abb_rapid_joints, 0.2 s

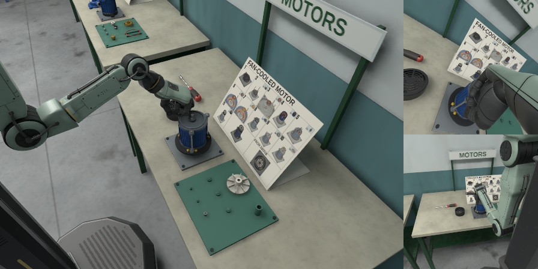R joints 5 -6 111 -16 -72 27, 529 -81 143, 0 0 -100, 85 -53 0, 0, tips 22 44 129, 25 67 131, 8 54 76, -14 52 68. Torso joints 840. Base. Camera 77 -704 835, 46 51 -72, 74 -67 0
MoveAbsJ [5.4,-5.7,111.2,-16.4,-72.4,27.0], vmax, fine, tool0;
g_MoveTo 0.0;
Set_thumb [21.8,43.7,128.7];
Set_index [24.5,66.7,130.9];
Set_middle [7.9,54.5,76.4];
Set_ring [-13.5,51.7,67.7];
Set_torso [839.8];
Set_base [0.0,0.0,0.0];

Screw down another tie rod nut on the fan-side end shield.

MoveAbsJ [3.0,-4.9,110.2,-21.2,-75.0,35.5], vmax, fine, tool0;
Set_thumb [22.3,45.7,127.7];
Set_index [25.1,64.6,129.9];
Set_middle [7.9,54.5,76.3];
Set_ring [-13.5,51.8,67.6];
